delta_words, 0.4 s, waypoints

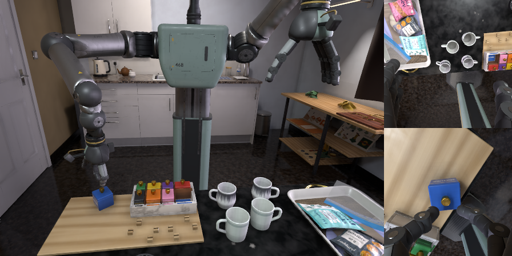R -318 455 662, -5 100 5, -66 -7 75, 24, tips 0 -22 145, 23 102 130, 0 20 146, -23 102 129. L 275 67 558, 0 100 0, -100 0 4, 126, tips 0 76 145, 23 -74 147, 0 -74 147, -23 -74 147. Base. Camera 1322, 1 35 94, 100 -2 0

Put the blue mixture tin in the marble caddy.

R right 2 down 15 ccw 1 open 1t500500500i500501499m500499500r500500500 L right 0 B500500500
